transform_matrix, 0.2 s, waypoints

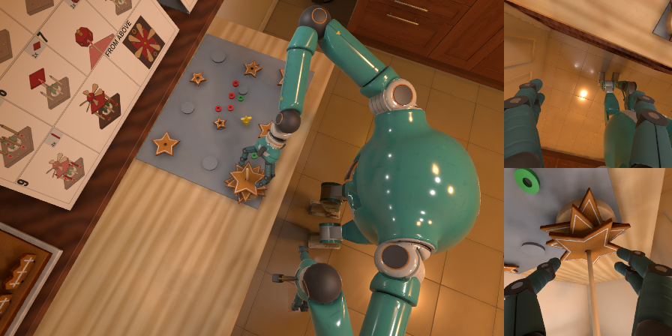R 483 -19 102, 40 46 -79, -71 70 5, 81, tips 0 -50 146, 12 50 147, -12 48 147. L 325 296 229, 0 1 -100, 0 -100 -1, 126, tips 0 75 145, 12 -74 147, -12 -74 147. Base. Camera 468 273 1058, 1 -31 -95, -100 -10 2
right matrix: -0.581 -0.708 0.400 0.483 -0.541 0.704 0.460 -0.019 -0.608 0.051 -0.793 0.102; gripper: 0.081; thumb: 0.000 -0.050 0.146; index: 0.012 0.050 0.147; middle: -0.012 0.048 0.147
left matrix: 1.000 0.000 0.005 0.325 0.000 -1.000 0.006 0.296 0.005 -0.006 -1.000 0.229; gripper: 0.126; thumb: 0.000 0.075 0.145; index: 0.012 -0.074 0.147; middle: -0.012 -0.074 0.147
base: 0.000 0.000 0.000

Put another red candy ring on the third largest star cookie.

right matrix: -0.600 -0.686 0.411 0.478 -0.522 0.725 0.449 -0.029 -0.606 0.055 -0.793 0.106; gripper: 0.060; thumb: 0.000 -0.039 0.137; index: 0.012 0.037 0.138; middle: -0.012 0.036 0.136
